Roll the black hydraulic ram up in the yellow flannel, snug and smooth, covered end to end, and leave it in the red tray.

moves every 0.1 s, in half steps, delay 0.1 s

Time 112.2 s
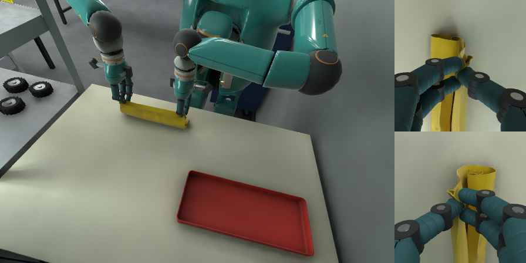C551 R451615377500600502519498598000t500494646i512506647m488506647e408541435 L502616367500600502481502402000t500506646i512494647m488494647e571552340

R510526550513500498500 L509526547513500498500
R508534543513502498500 L509532542514500496500
R506540536513500498500 L509538536514500496500
R507542529511500496500 L508540528510500498500
R505542522508500499500 L505542522508500499500
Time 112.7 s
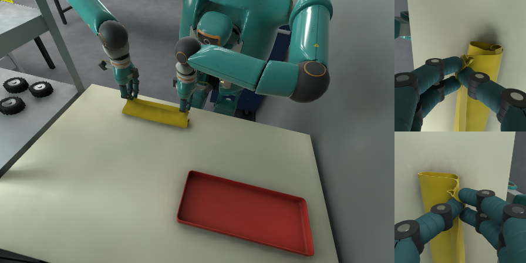C551 R453623389503599513519487597000t500494646i512506647m488506647e407543437 L504624379503599513481514403000t500506646i512494647m488494647e570560341

R502538520506500500500i500489495 L503538518506500500500
R502524513t500509495i500493496m500494496 L504524511503500500500t500491495i500506497m500507496
Rt500498498i500502498m500502498 Lt500502498i500498498m500498498
Rt500491499i500508499m500509499 Lt500510499i500492499m500492499
Rt500489500i500509500m500509500 Lt500511500i500491500m500491500
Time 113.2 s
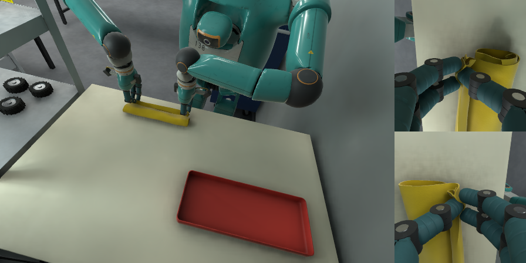C551 R454630392503599516519483597000t500493645i512507646m488507646e407548438 L505630382503599517481517403000t500507645i512493646m488493646e571565343

Rt500490501m500508501 Lm500492501
Rt500496501i500503501 Lm500496501
R500500500t500499500m500501500 Lt500501500i500499500m500499500
hold
Lt500499500
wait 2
R500482506496500502500t500492500i500508500m500508500 L500480506494500500500t500509500i500491500m500491500
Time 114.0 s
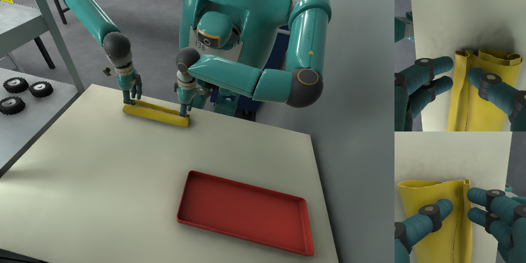C551 R454630392503599516519483597014t500484645i512515647m488515647e407548438 L505630382503599517481517403014t500516645i512485646m488485646e571565343

R503464508490500502500t500483500i500517500m500517500 L501464508487500502500t500518500i500483500m500483500
R507464495486500501500t500481500i500520500m500520500 L493466499486500504500t500520500i500481500m500480500
R510478479486500501500 L485478484486500504500i500486500
R511490462485500503500 L475488471486500504500
R512496452485500503500 L470496461486500504500
